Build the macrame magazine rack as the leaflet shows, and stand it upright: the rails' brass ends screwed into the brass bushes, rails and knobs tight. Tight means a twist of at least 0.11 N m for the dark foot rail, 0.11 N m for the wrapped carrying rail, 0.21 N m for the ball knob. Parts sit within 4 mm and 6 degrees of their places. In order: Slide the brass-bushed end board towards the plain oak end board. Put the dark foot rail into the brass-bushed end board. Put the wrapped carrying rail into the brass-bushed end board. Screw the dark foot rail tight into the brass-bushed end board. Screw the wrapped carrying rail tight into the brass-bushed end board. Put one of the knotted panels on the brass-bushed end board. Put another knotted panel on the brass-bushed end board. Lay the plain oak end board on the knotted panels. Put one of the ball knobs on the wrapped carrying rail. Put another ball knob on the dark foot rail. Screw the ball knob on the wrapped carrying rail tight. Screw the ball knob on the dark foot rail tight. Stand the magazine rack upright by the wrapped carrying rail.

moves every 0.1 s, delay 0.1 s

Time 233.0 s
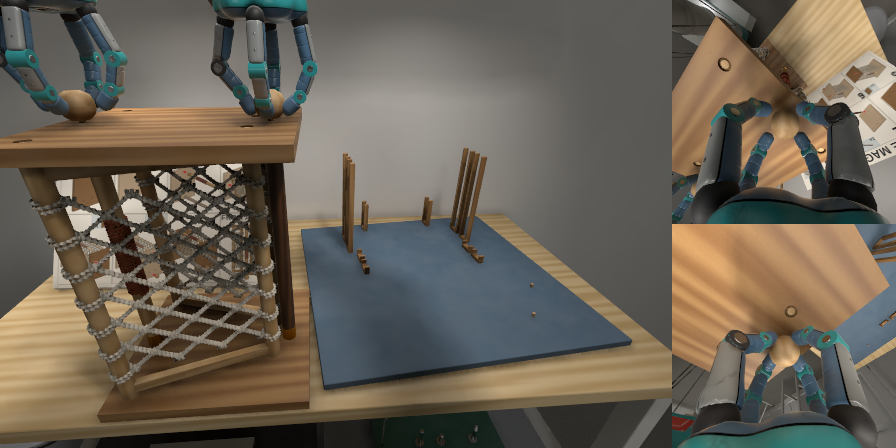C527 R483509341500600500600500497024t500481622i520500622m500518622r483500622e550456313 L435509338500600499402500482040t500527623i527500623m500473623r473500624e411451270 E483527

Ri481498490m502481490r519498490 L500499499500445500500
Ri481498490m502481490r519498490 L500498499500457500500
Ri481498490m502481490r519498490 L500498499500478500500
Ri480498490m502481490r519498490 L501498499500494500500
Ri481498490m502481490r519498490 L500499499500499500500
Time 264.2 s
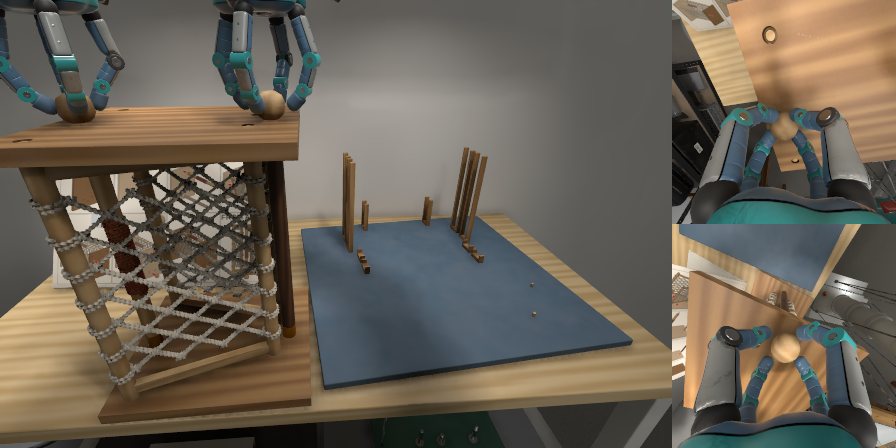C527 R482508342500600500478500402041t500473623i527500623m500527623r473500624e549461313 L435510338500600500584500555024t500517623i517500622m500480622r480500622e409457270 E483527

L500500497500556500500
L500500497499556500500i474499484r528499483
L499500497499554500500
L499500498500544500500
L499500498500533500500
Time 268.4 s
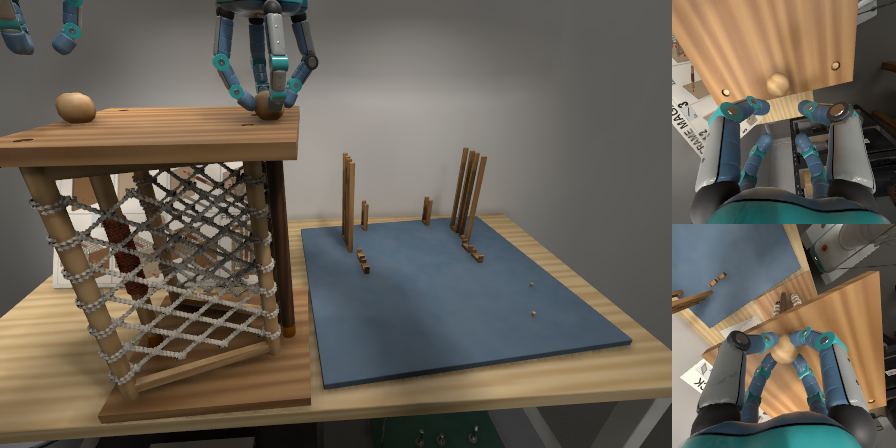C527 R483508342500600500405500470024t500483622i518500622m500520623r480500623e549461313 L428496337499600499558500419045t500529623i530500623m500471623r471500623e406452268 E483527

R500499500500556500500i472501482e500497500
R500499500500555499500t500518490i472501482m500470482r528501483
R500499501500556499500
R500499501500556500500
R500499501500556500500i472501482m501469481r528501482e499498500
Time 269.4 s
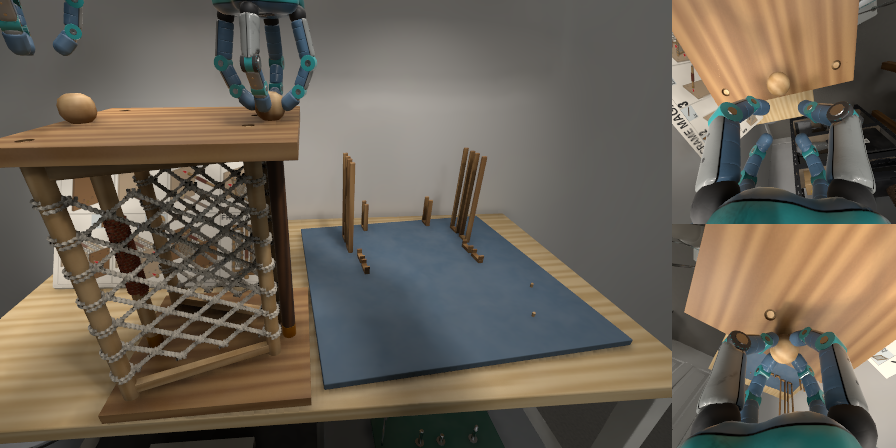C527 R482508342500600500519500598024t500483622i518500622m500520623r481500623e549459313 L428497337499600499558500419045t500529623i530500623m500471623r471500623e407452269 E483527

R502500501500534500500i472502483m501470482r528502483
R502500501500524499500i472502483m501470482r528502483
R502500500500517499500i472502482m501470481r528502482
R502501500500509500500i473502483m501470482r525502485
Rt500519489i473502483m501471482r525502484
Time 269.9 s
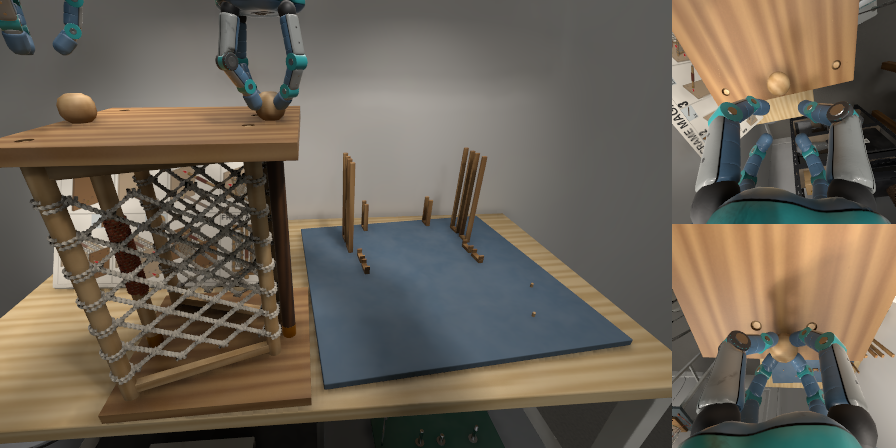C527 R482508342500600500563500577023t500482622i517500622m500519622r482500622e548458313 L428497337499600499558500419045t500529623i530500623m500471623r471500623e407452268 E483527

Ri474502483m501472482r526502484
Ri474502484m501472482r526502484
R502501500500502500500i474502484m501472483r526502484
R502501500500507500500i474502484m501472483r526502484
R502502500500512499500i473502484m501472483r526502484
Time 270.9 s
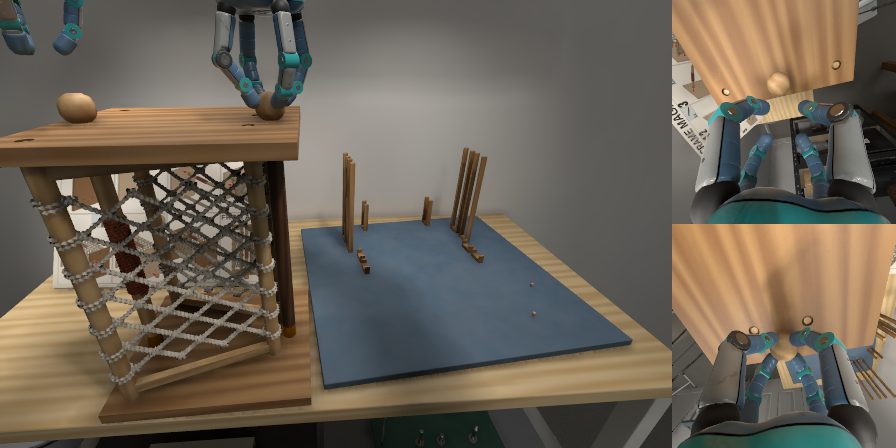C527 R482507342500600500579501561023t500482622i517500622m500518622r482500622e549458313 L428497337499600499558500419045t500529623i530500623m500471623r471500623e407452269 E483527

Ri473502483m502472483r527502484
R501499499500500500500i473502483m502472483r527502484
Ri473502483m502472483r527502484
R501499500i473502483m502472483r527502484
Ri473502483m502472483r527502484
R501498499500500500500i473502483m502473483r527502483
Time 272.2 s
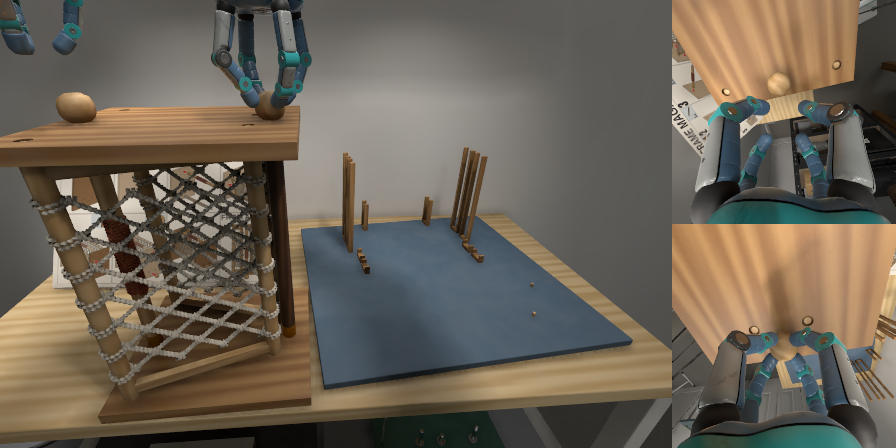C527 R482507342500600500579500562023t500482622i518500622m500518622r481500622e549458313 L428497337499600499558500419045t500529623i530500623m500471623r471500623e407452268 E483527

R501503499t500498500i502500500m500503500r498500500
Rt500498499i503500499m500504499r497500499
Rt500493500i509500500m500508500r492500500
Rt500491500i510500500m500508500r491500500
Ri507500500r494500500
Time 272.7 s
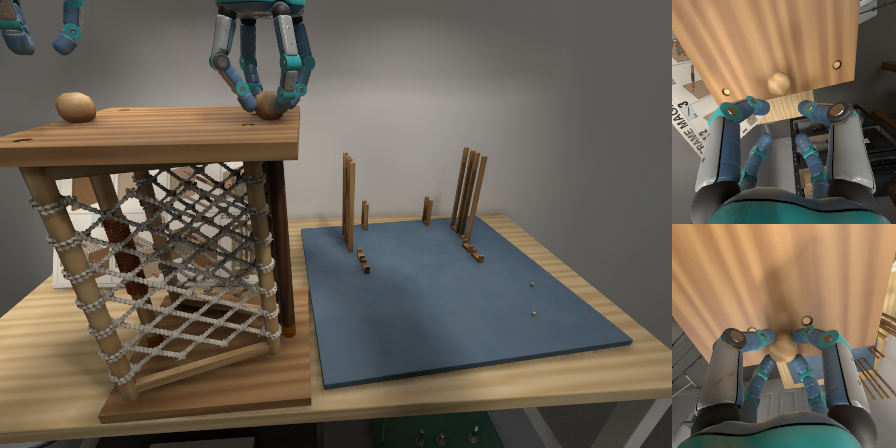C527 R483508342500600500580500560033t500476622i523500623m500523622r477500622e549459313 L428497337499600499558500419045t500529623i530500623m500471623r471500623e407452268 E483527

R500498499t500498500i503500500r497500500
hold
hold
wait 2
R500497499
hold
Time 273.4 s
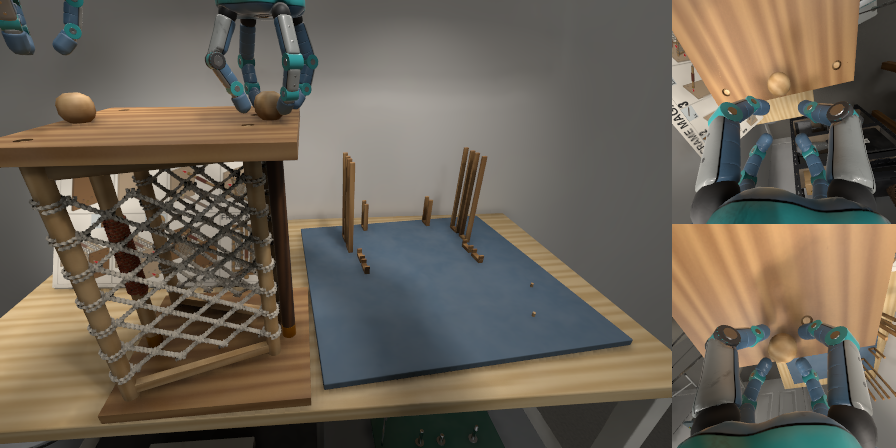C527 R483508343500600500580500560045t500471623i529500623m500529623r471500623e549459313 L428497337499600499558500419045t500529623i530500623m500471623r471500623e407452268 E483527

hold
R501497498 L499500499501499499500t500501500i501500500m500498500r499500500
R502487498 L492507504504493498500r498500500
R504476498 L483516509507487497500t500501500
R511470498501499500500 L477523512510483496500
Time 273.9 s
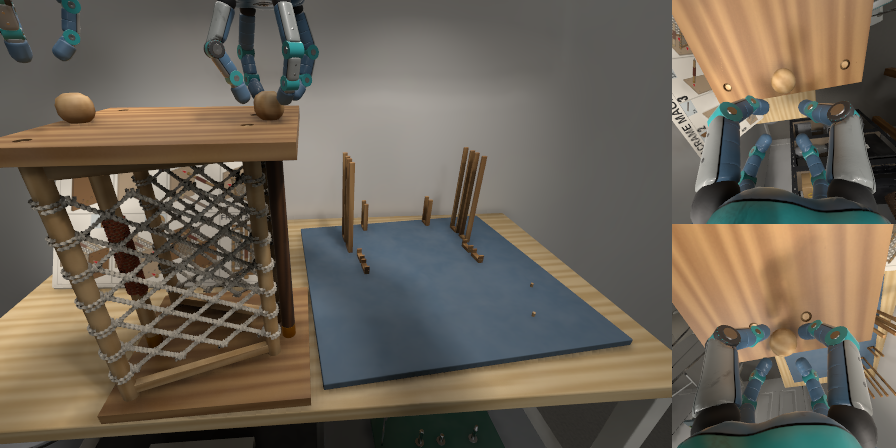C527 R483505342500600500580501560045t500471623i529500623m500529623r471500623e549457313 L425499339501600503564502423047t500530623i530500623m500470623r470500623e405453268 E483527

R522471497501498500500 L472528513511479494500
R534480487502494501500 L467533512513474492500
R543492475504490501500 L463538511515471490500
R547499469506488502500e562495500 L461540507516469486500
R549500468507487502500e563495494 L461541502516468483500
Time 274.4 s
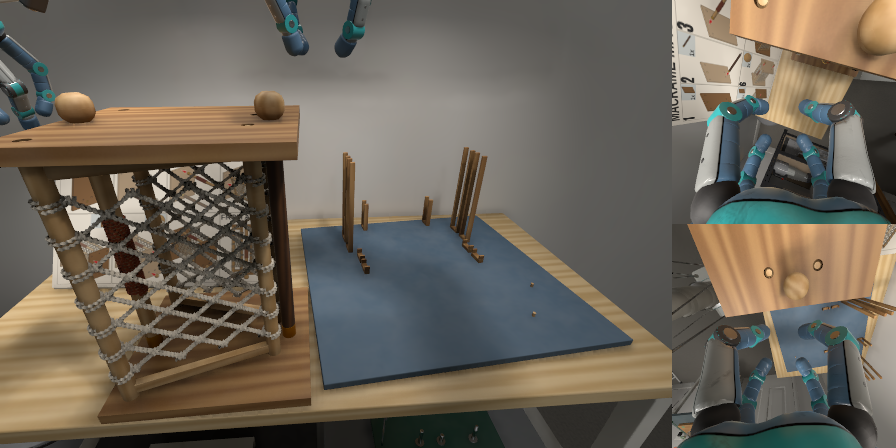C527 R499495335498600505573498569045t500471623i529500623m500529623r471500623e566452314 L408517347509595528592503461048t500530623i531500623m500469623r469500623e390464261 E483527

R551499468507488502500e562497489 L462540495516468481500
R551498470507488501500e558497484 L467537489515470479500
R548498473508488501500e554496480 L470534483513471476500
R543499475509488501500 L474531477512472474500
R538500478510489500500 L478527471512473471500
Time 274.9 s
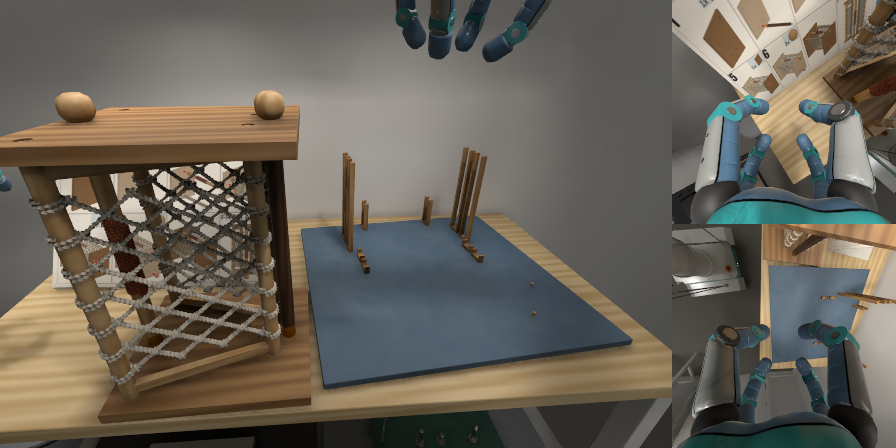C527 R525495320492598519555488583045t500471623i529500623m500529623r471500623e599449307 L390538343518578560593467514048t500530623i531500623m500469623r469500623e372480242 E483527

R531500481509490500500 L482522466511474469500
R523500485508491500500 L485518462509475468500
R517500489507493500500 L490514458507476466500
R510500494504496500500 L494510455506476464500
L496507453504477463500
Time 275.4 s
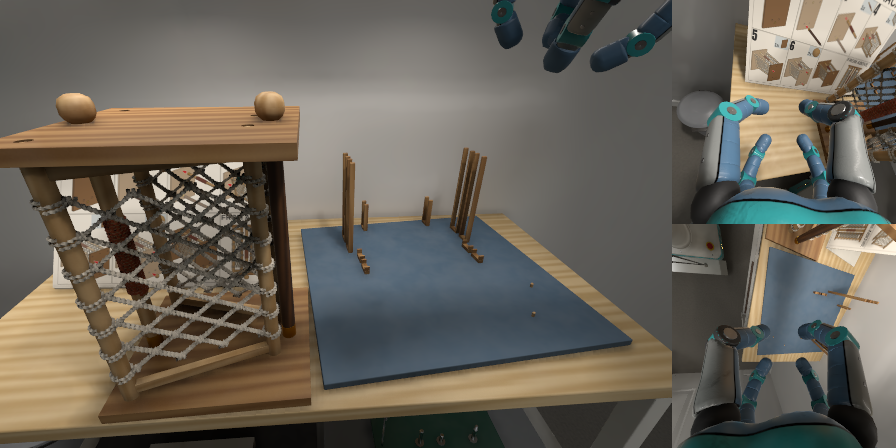C527 R539496313487594533541475587045t500471623i529500623m500529623r471500623e617448295 L382549323524554581543420541048t500530623i531500623m500469623r469500623e362490216 E483527

R500499499 L500504452502478461500
L502502451500478460500
L503501449496479459500
L501502448493482460500
L495503451492490466500e520525444
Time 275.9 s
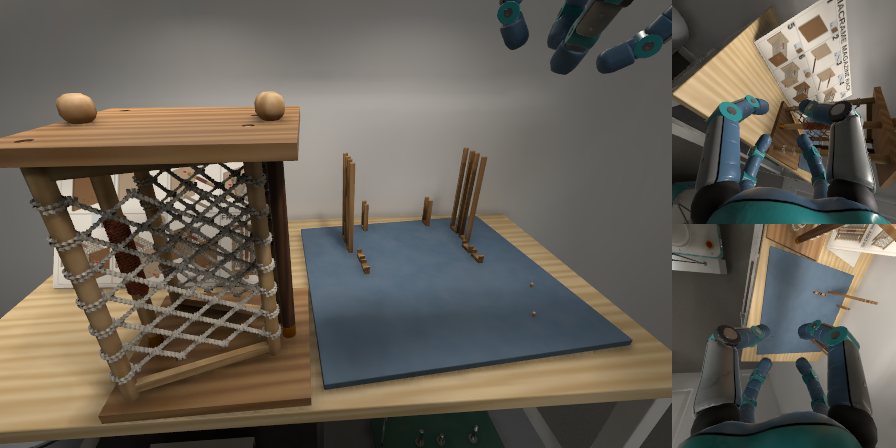C527 R539496313487594533541475588045t500471623i529500623m500529623r471500623e618448294 L381551297521539590460420544048t500530623i531500623m500469623r469500623e361498186 E483527

L490502456493498473500e522524453
L486499457496503477500
L482493452502509481500
L479488446508513485500
L481485443514515489500
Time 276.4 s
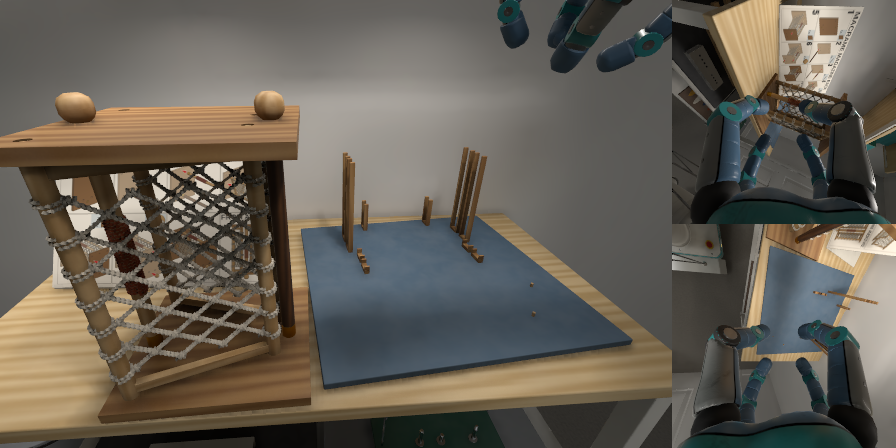C527 R539496313487594533541475588045t500471623i529500623m500529623r471500623e618448294 L373550270540532586431449551048t500530623i531500623m500469623r469500623e373509161 E483527

L484484443519514492500
L489486443521512494500
L493488444522511496500
L497491450521508498500
L499494456519506499500
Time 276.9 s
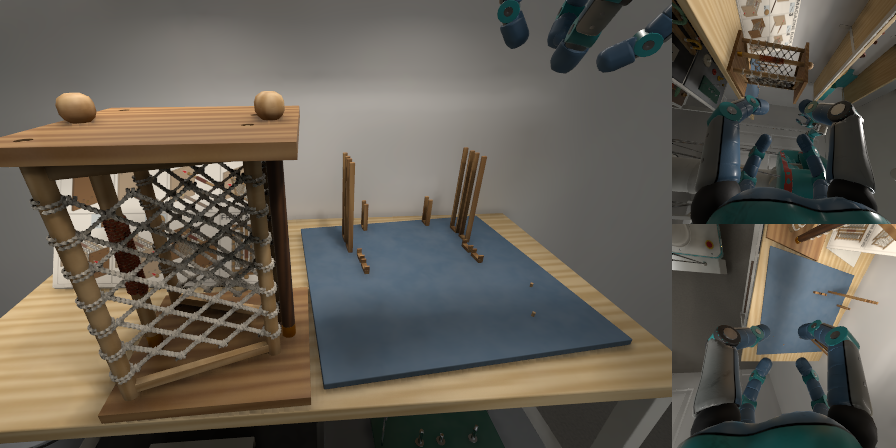C527 R539496313487594533541475588045t500471623i529500623m500529623r471500623e618448295 L367542240561496579435440546048t500530623i531500623m500469623r469500623e384517152 E483527

L501497463516505500500
L502498472512504500500
L502499486506502499500
hold
hold
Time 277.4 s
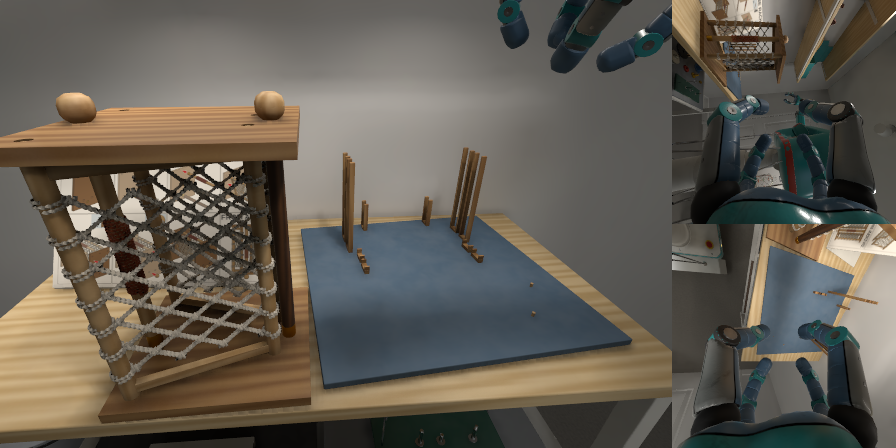C527 R539496313487594533541475588045t500471623i529500623m500529623r471500623e618448295 L367540225565479573437431536048t500530623i531500623m500469623r469500623e388521151 E483527

hold
hold
hold
L500499501
hold
hold
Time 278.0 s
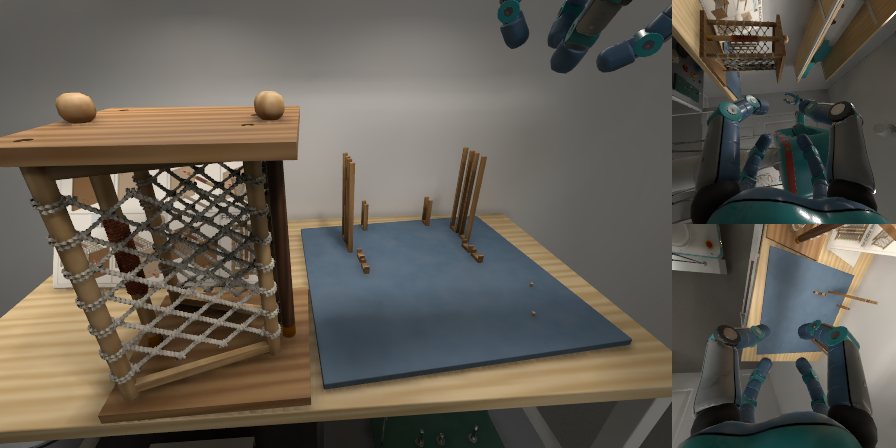C527 R539496313487594533541475588045t500471623i529500623m500529623r471500623e618448295 L367540225565479573437431536048t500530623i531500623m500469623r469500623e388521151 E483527

hold
B500500499
B501500493
B503500481
R501499500 L500499501 B505500467
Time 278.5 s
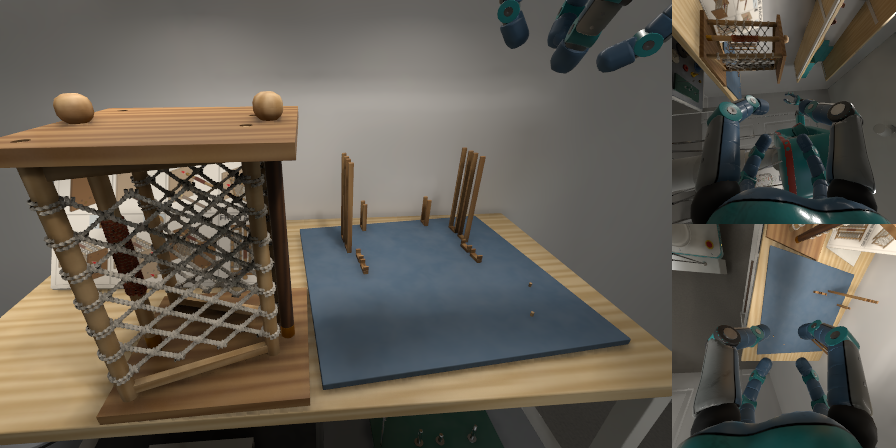C527 R539496313487594533541475588045t500471623i529500623m500529623r471500623e618448295 L367540225565479573437432536048t500530623i531500623m500469623r469500623e389521150 E483527

B506499456
B508499447
B509497439
R501499500 L500499501 B511496432
B511496428
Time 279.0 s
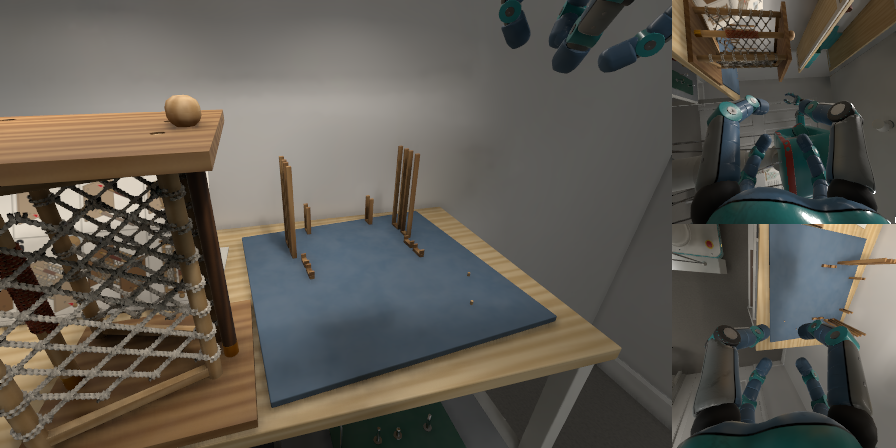C527 R539496313487594533541475588045t500471623i529500623m500529623r471500623e616448297 L367540225565479573437432536048t500530623i531500623m500469623r469500623e390521148 E483527

B512494425
L500499500 B512493426
B512491431
B512490436
L500499499 B512489438
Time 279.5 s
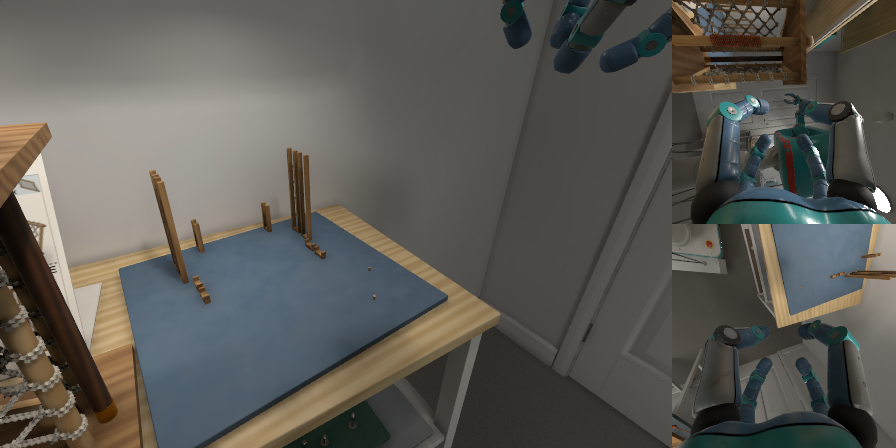C527 R539496313487594533541475588045t500471623i529500623m500529623r471500623e616448297 L367540226565479573437432536048t500530623i531500623m500469623r469500623e390521147 E483527

B510487446
B509485451
B509484456
L500499499 B509483467
B507482477
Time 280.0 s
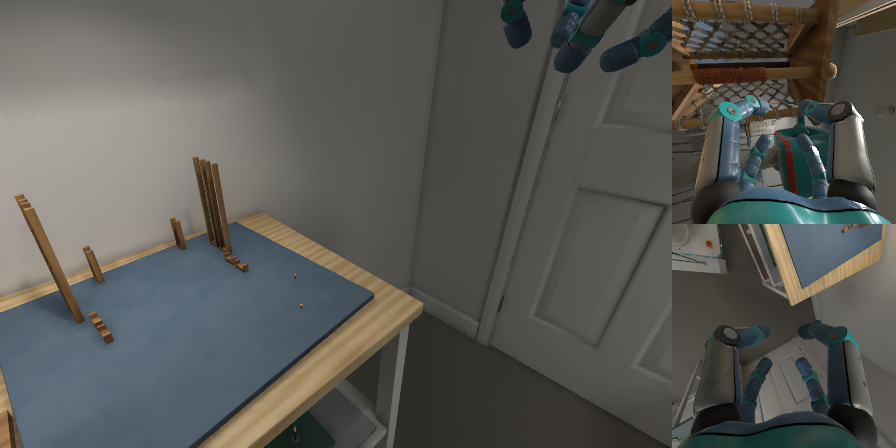C527 R539496313487594533541475588045t500471623i529500623m500529623r471500623e618448295 L367540226565479573437431536048t500530623i531500623m500469623r469500623e389521150 E483527

R499499500 L500499499 B506482487
hold
hold
hold
hold
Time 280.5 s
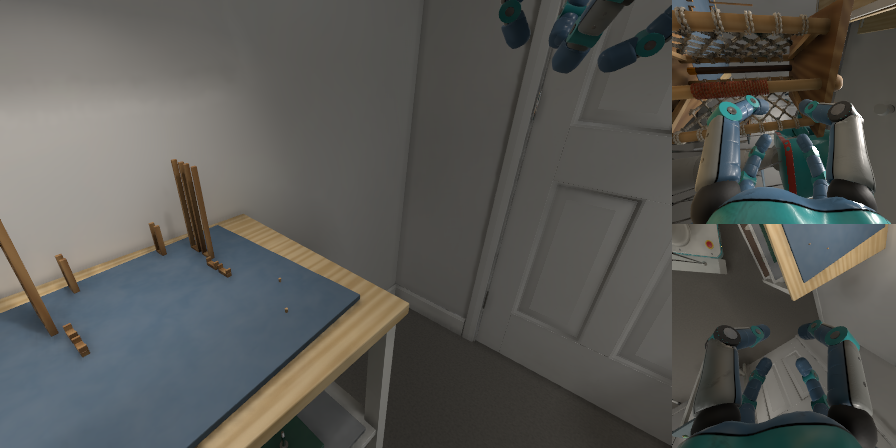C527 R539496313487594533541475588045t500471623i529500623m500529623r471500623e618448295 L367540225565479573437431536048t500530623i531500623m500469623r469500623e388521151 E483527

L500499500
hold
hold
B500500500 E504501
E522503
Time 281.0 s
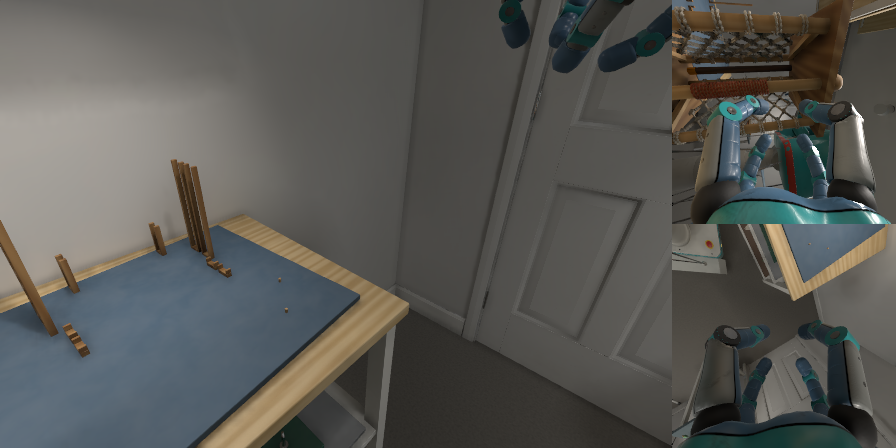C527 R539496313487594533541475588045t500471623i529500623m500529623r471500623e618448294 L368540225565479573437432536048t500530623i531500623m500469623r469500623e388521151 E483527

E552507
E586511
L500499502 E614515
L500499501 E631517
E633517
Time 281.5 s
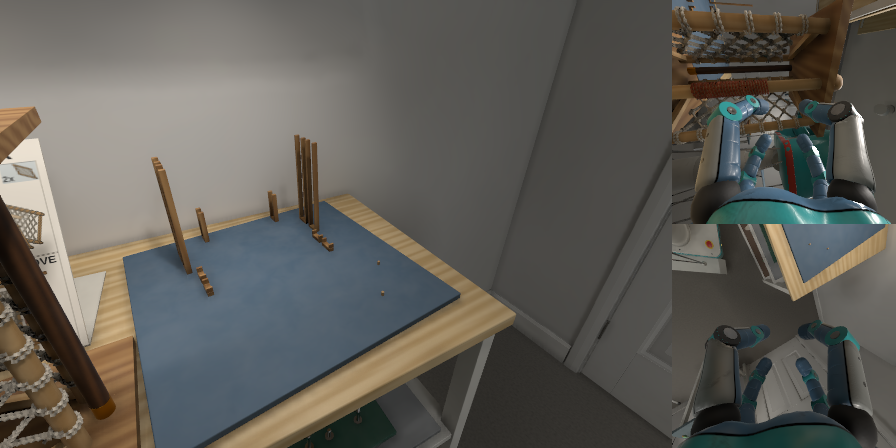C530 R568495292500594535570475566045t500471623i529500623m500529623r471500623e635447246 L377539275587479544455432557048t500530623i531500623m500469623r469500623e368520198 E505530

E621515
E595512
E559508
R500499499
hold
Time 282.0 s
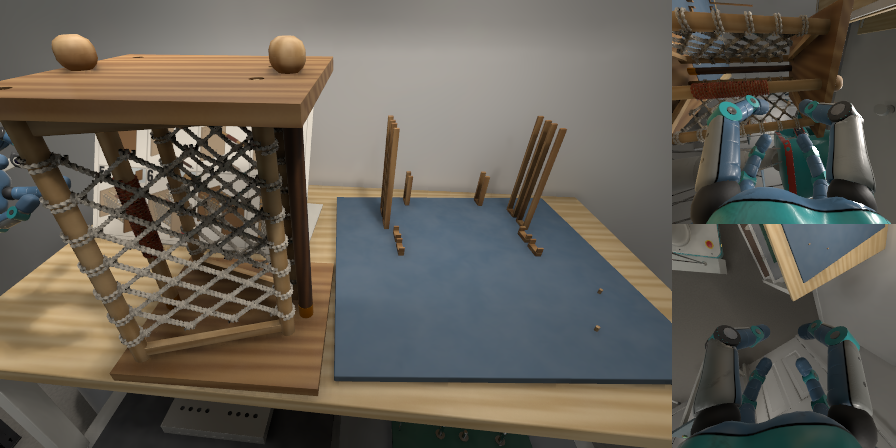C534 R592493248519594530595475521045t500471623i529500623m500529623r471500623e626445174 L419538332597479493490432572048t500530623i531500623m500469623r469500623e372519270 E536534

hold
hold
hold
hold
L507496501500500503500
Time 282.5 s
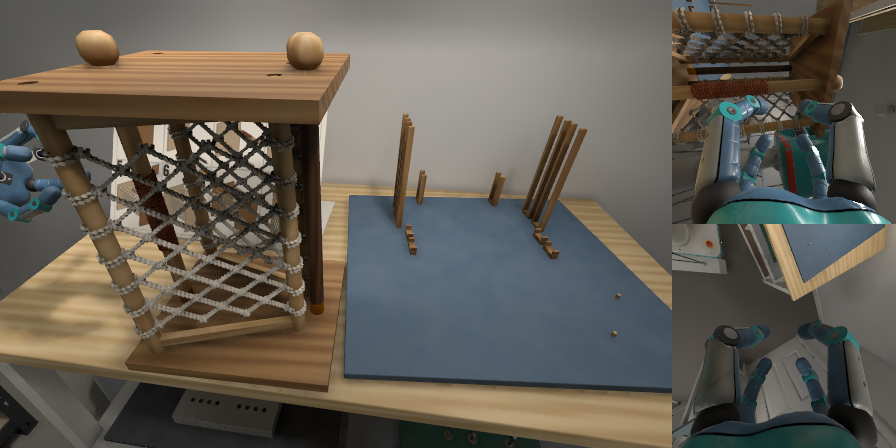C534 R593493246519594530595475519045t500471623i529500623m500529623r471500623e625445171 L421537334597479491492432572048t500530623i531500623m500469623r469500623e373518273 E537534

L515493502501501506500
L521491503501501508500
L525490503501501509500
L527490502501501508500
L527492501501500507500
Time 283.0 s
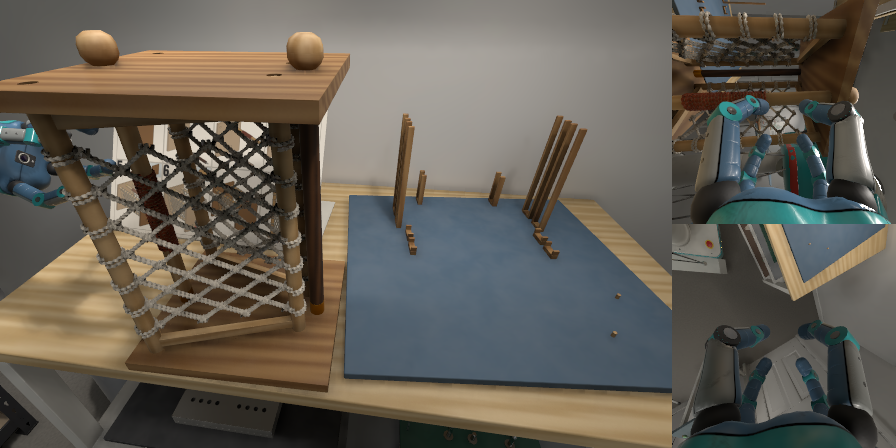C534 R593493246519594530595475519045t500471623i529500623m500529623r471500623e625445171 L431534335599492489502430571048t500530623i531500623m500469623r469500623e371515273 E537534

L525494500
L522496498
L518498498500500500500
L513499498
hold
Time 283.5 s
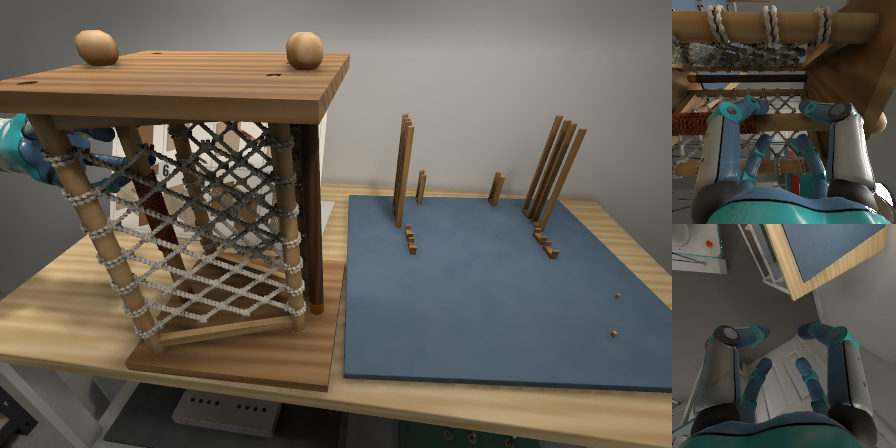C534 R593493246519594530595475519045t500471623i529500623m500529623r471500623e625445171 L443532335599496489505430571048t500530623i531500623m500469623r469500623e371515274 E537534

hold
hold
hold
Lt500496500i496500500m500504500r504500500
Lt500495500r505500500
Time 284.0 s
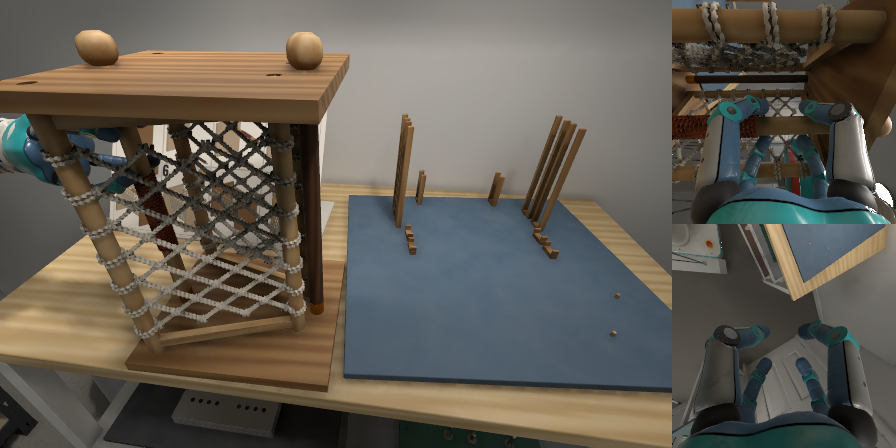C534 R593493246519594530595475519045t500471623i529500623m500529623r471500623e625445171 L444532335599496489505430571048t500530623i530500623m500469623r469500623e371515274 E537534

Lt500495500i496500500m500504500r505500500
Lt500495500i496500500m500504500r505500500
Lt500495500i496500500m500504500r505500500
Lt500495500i496500500m500504500r505500500
Lt500501500i496500500m500504500r505500500
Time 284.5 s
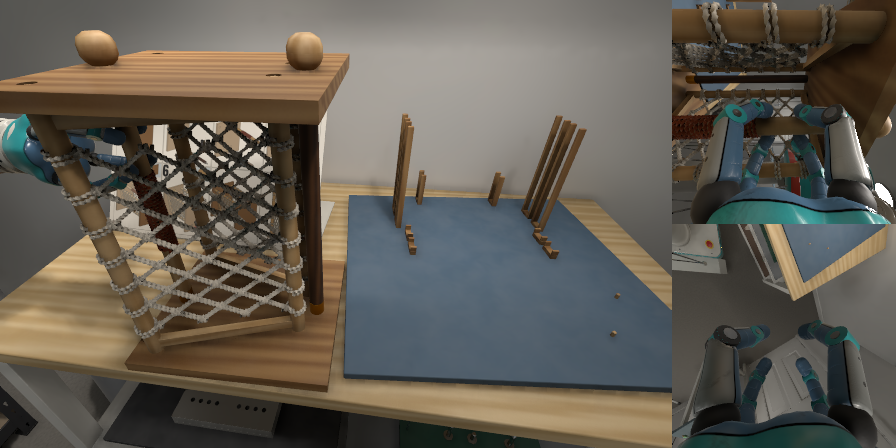C534 R593493246519594530595475519045t500471623i529500623m500529623r471500623e625445171 L444532335599496489505430571034t500523623i524500623m500475623r477500623e371515274 E537534

Li495500500m500504500r505500500
Lt500501499i498500500m500504500r506500500
Li501500500m500504501r500500499
Lm500505500
Li498500499m500501499r503500499
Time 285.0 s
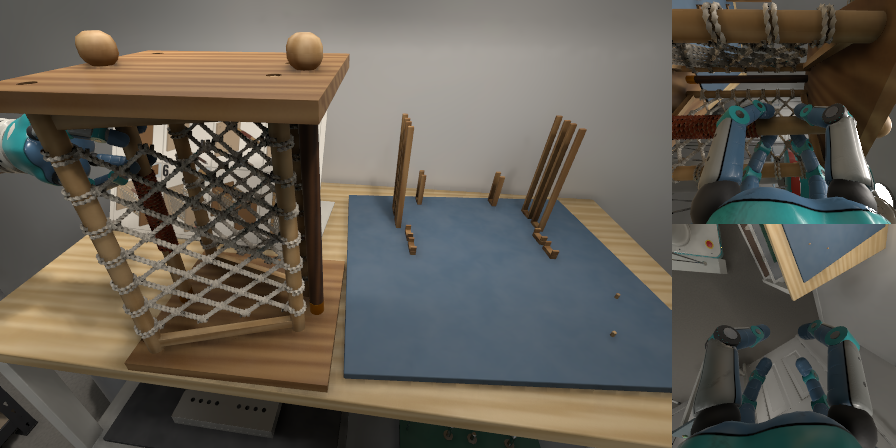C534 R593493246519594530595475519045t500471623i529500623m500529623r471500623e625445171 L444532335599496489505430571031t500524623i523500624m500480624r480500624e371515274 E537534

Lt500487495i478500490m500518490r522500490
Lt500475486i463500476m500533476r537500475
Lt500468478i456500463m500540463r542500462
Lt500470479i458500464m500539465
Lm500538466r540500464
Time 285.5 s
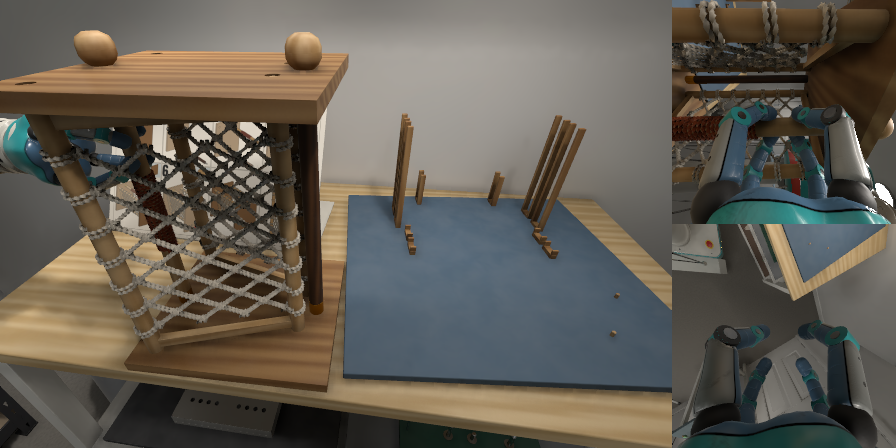C534 R593493246519594530595475519045t500471623i529500623m500529623r471500623e624445171 L444532335599496489505430571022t500520621i520500622m500484621r484500622e371515274 E537534

Lt500472480
hold
L498498500500500501500
L501495499500500503500
R499498500 L505490499500500504500
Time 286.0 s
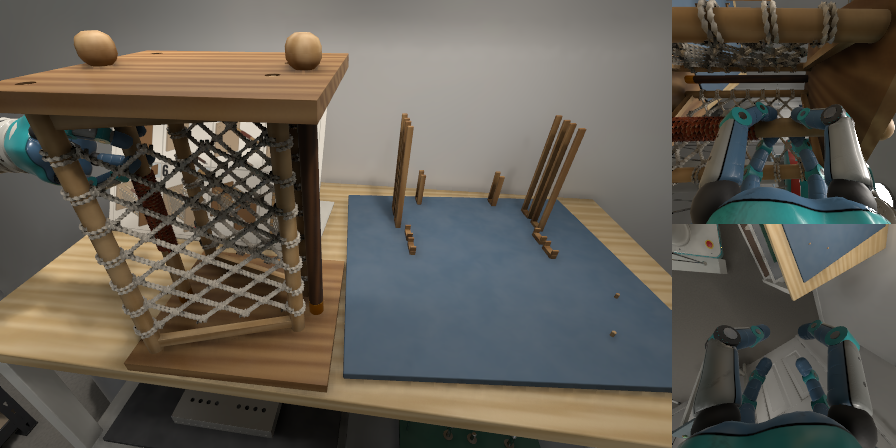C534 R593493246519594530595475519045t500471623i529500623m500529623r471500623e624445171 L445532334599497488506430571022t500520621i519500622m500485621r485500622e371515274 E537534

L511484498501500506500
L512483497501499508500t500485490i475500478m500527476r528500474
L518481497501500509500
L522480497501500510500t500488493i478500482m500525480r526500478
L526479497502500511500t500484489i474500476m500529474r530500472
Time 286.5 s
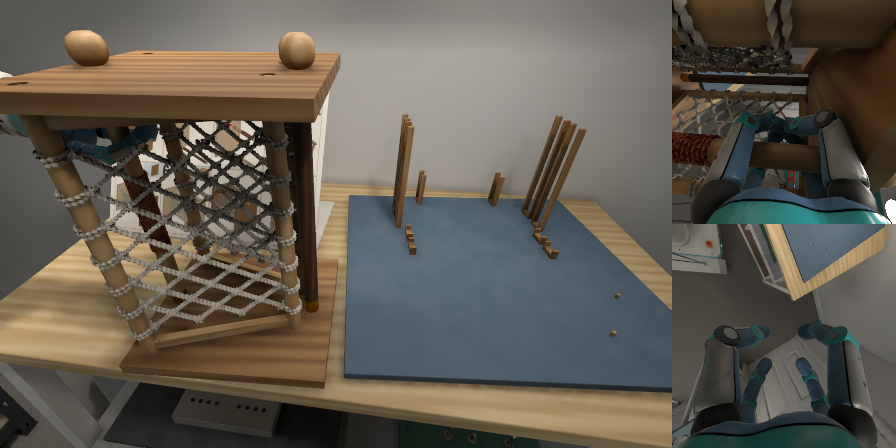C534 R593493246519594530595475519045t500471623i529500623m500529623r471500623e625445172 L452525334599511489516431570000t500507616i505500616m500494616r496500617e367508276 E537534

L523482496502500509500t500483487i473500475m500530473r530500470
L512489497502500505500i472500474m500530472r531500469
Lm500531472
Lt500482486
L500498499500500500500t500483486i472500473m500530471r531500468
